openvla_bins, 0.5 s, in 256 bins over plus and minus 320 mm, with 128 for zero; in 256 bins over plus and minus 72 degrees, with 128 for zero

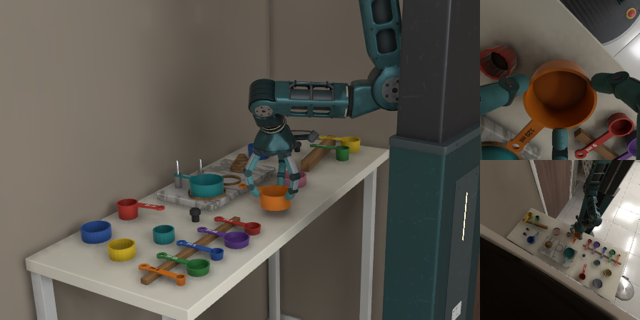R 82 67 1484, 3 95 31, -34 30 -89, 71, tips 0 -44 152, 38 22 152, -38 22 152. Base. Camera 590, -3 -95 -31

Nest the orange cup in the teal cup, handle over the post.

93 101 137 128 130 129 97 128 128 128 128 128 128 128 128 128 128 128 128
